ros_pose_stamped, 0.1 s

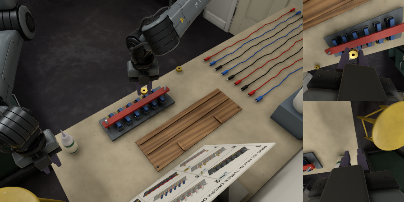R 405 -312 103, 0 0 -100, 14 -99 0, 22. L 287 39 104, 0 0 -100, -38 -93 0, 25. Base. Camera 747 -177 710, -53 28 -80, 47 88 0
right_pose: {position: {x: 0.4051, y: -0.3122, z: 0.1032}, orientation: {x: -0.997, y: -0.072, z: 0.002, w: 0.001}}
right_gripper: {position: 0.0219}
left_pose: {position: {x: 0.2866, y: 0.0394, z: 0.1038}, orientation: {x: -0.981, y: 0.193, z: 0.000, w: 0.002}}
left_gripper: {position: 0.0249}
base: {forward: 0.0000, left: 0.0000, turn_left: 0.000}

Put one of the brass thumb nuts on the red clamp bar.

right_pose: {position: {x: 0.4052, y: -0.3122, z: 0.1034}, orientation: {x: -0.997, y: -0.072, z: 0.002, w: 0.001}}
left_pose: {position: {x: 0.2957, y: -0.0131, z: 0.1046}, orientation: {x: -0.975, y: 0.221, z: 0.000, w: 0.002}}
left_gripper: {position: 0.0000}
base: {forward: -0.0002, left: 0.0002, turn_left: 0.000}
